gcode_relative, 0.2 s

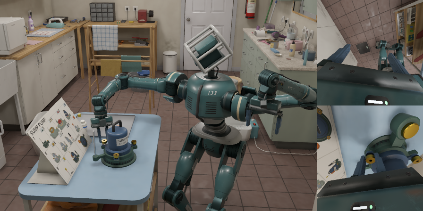R 494 -364 81, 16 25 -96, -84 55 0, 27. L 331 402 319, 0 0 -100, 0 -100 0, 110. Base. Camera 1560 784 924, -74 -55 -39, -59 80 0

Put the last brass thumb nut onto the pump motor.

T1 G91 G1 X-1.2 Y0.4 Z0.0 A0.0 B0.0 C-7.8 S17.6
